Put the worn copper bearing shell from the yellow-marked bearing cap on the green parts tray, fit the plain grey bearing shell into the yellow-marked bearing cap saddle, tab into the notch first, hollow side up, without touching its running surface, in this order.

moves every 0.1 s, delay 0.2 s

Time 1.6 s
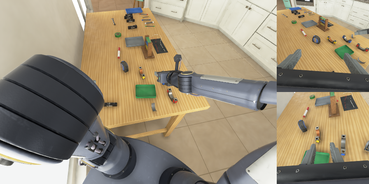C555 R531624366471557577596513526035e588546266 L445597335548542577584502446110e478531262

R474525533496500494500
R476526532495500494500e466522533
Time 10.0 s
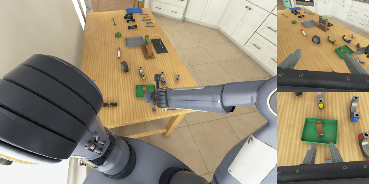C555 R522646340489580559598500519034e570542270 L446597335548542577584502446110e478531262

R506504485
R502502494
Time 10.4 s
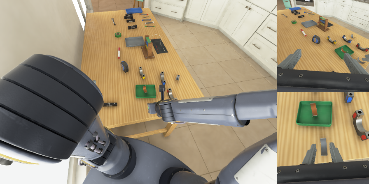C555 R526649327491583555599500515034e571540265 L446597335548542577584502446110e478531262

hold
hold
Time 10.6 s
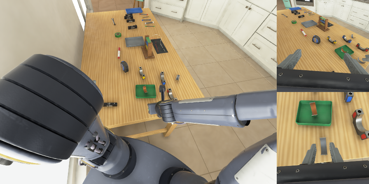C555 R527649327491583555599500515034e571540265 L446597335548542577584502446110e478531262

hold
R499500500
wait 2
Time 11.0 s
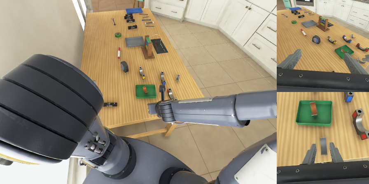C555 R527649327491583555599500515034e571540265 L446597335548542577584502446110e478531262

hold
R500508502500500500494
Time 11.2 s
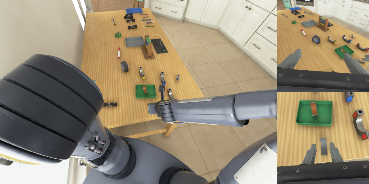C555 R526649327491583555599500515034e571540265 L446597335548542577584502446110e478531262

R500517505e492508516
R500520506
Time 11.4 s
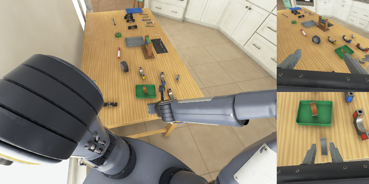C555 R526649328491583555599500515034e571540265 L446597335548542577584502446110e478531262

R500518504
R500516503
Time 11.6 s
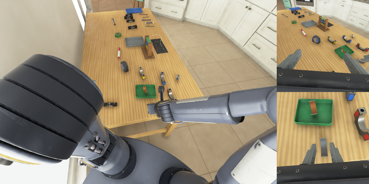C555 R526652328491583555599500515034e569542269 L446597335548542577584502446110e478531262

R500514502
R500508501
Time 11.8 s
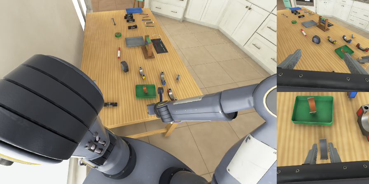C555 R526656330492583555599500515028e569544273 L446597335548542577584502446110e478531262

hold
hold
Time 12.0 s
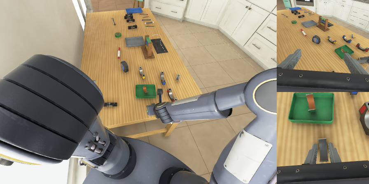C555 R526660331492583555599500515028e568546276 L446597335548542577584502446110e478531262

hold
R500500499501500500497
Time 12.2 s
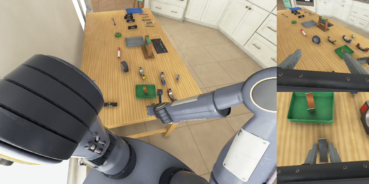C555 R526661331492583555599500515028e568547277 L446597335548542577584502446110e478531262

hold
hold
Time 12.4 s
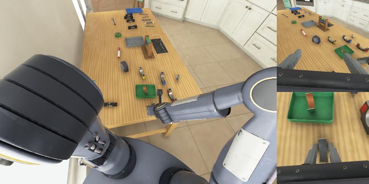C555 R526661331492583555599500515028e568547277 L446597335548542577584502446110e478531262

R500500499500500500497
hold
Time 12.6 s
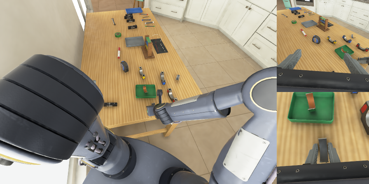C555 R526661331491583556599500515025e569547277 L446597335548542577584502446110e478531262

R501500500500500500497
hold
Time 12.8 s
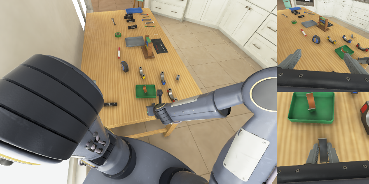C555 R526661331491583556599500515022e569547277 L446597335548542577584502446110e478531262

R501500499500500500497
R500500499
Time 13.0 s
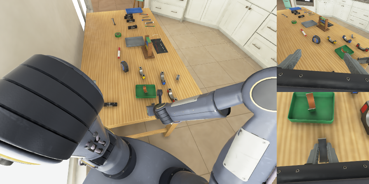C555 R526661331491583556599500515020e569547277 L446597335548542577584502446110e478531262

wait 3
R500487499
R500473501
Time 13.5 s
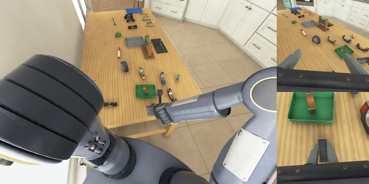C555 R526661331491583556599500515019e569547277 L446597335548542577584502446110e478531262

R498465509
R495466518501499500500
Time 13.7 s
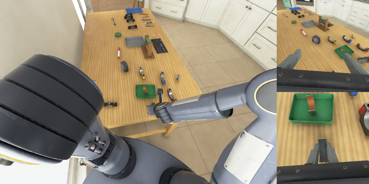C555 R526657331491583556599500515019e569546275 L446597335548542577584502446110e478531262

R492476531502498500500
R489486543503498501500
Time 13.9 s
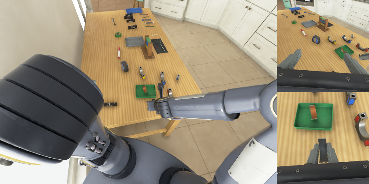C555 R526650334491583556599500515019e568542269 L446597335548542577584502446110e478531262

R488495548503498501500
R489497548504498500500
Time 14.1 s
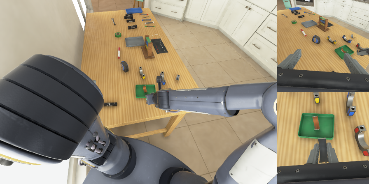C555 R524645342490582557599500517019e569541268 L446597335548542577584502446110e478531262

R489497548504497500500
R488498547504497501500
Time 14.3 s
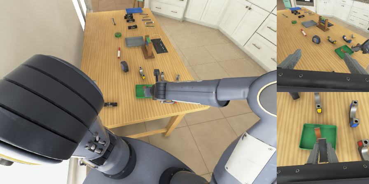C555 R521645352489580558598500518019e568544274 L446597335548542577584502446110e478531262

R488500548504498501500
R488502547504498501500
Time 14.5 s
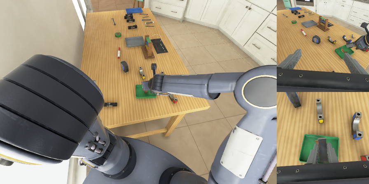C555 R519644363488579560598500521019e567549280 L446597335548542577584502446110e478531262

R489504547504498501500
R490504544503498501500
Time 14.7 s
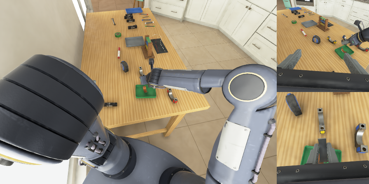C555 R516645373486577562598500522019e566554286 L446597335548542577584502446110e478531262

R492504533503498501500
R494503523
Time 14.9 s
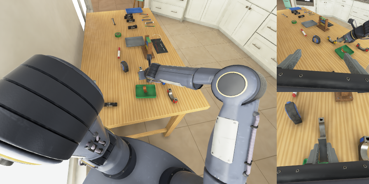C555 R514646384485576563597500523019e566561292 L446597335548542577584502446110e478531262

R497501511
R500500503
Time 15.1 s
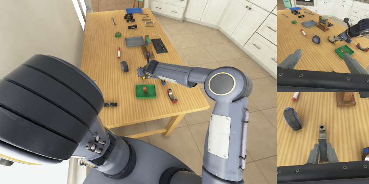C555 R512647390483575564597500525019e565567297 L445597335548542577584502446110e478531262

hold
hold
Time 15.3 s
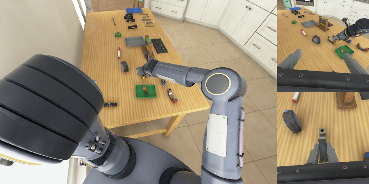C555 R511647392483575564597500525019e564569299 L445597335548542577584502446110e478531262

R498500508501500500500
R496503517
R496508516
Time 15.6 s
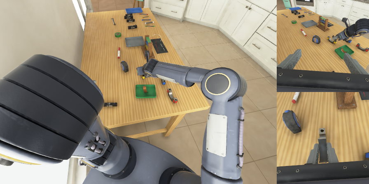C555 R511647393483574565597500525019e564569299 L445597335548542577584502446110e478531262

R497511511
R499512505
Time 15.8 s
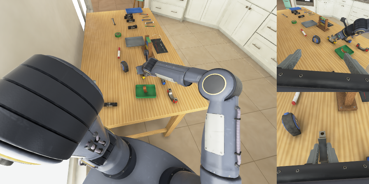C555 R510648397483574565597500525019e563573301 L445597335548542577584502446110e478531262

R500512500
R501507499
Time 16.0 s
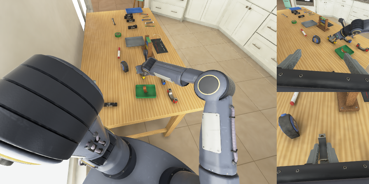C555 R510650399483574565597500525019e562576303 L445597335548542577584502446110e478531262

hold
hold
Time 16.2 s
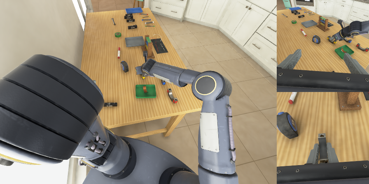C555 R510654400483574565597500525020e562578304 L446597335548542577584502446110e478531262

hold
R500499499503499501500
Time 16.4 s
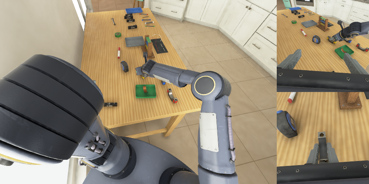C555 R510654400483574565597500525020e561578304 L445597335548542577584502446110e478531262

R500499499506499502500
R500498499506500502500
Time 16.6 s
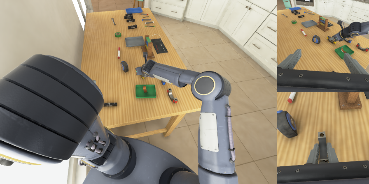C555 R510654400483574565597500525020e561578304 L445597335548542577584502446110e478531262

R500498499506500502500
R501498500506500501500
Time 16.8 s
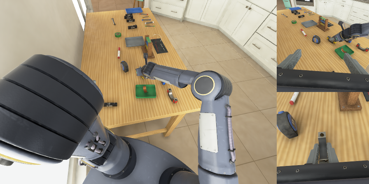C555 R510654400482571568597500526020e561577303 L445597335548542577584502446110e478531262

R501499499506500501500
R501498499506500502500
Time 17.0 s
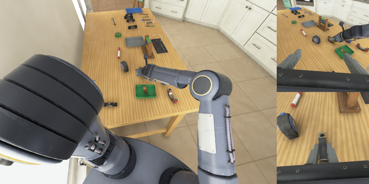C555 R510654400481567572597500526020e558575302 L445597335548542577584502446110e478531262

R500498498505500502500
R500499498e495498498
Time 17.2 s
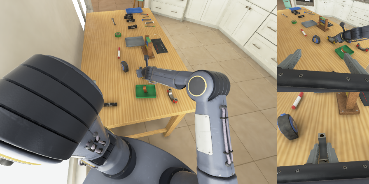C555 R510654400480563575597500526020e555573301 L445597335548542577584502446110e478531262

Re497500500
hold
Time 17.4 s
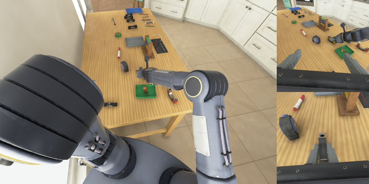C555 R510654400479561577597500526020e552571300 L446597335548542577584502446110e478531262

hold
hold
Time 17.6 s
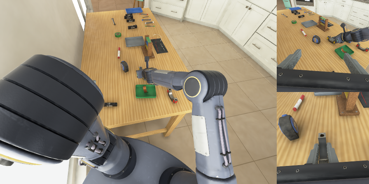C555 R510654400480561577597500526020e551571300 L446597335548542577584502446110e478531262

hold
hold
R501498498
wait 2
